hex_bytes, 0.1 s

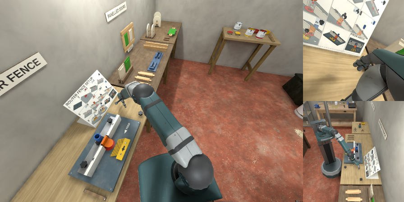R -259 834 655, 0 100 -1, -55 0 84, 96, tips 15 -10 124, 21 104 125, 4 103 126. Base. Camera 925, 0 78 62, 100 0 0

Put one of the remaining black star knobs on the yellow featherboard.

8008008008008008000008008008007F47FF7FB7FF7B6800800800800
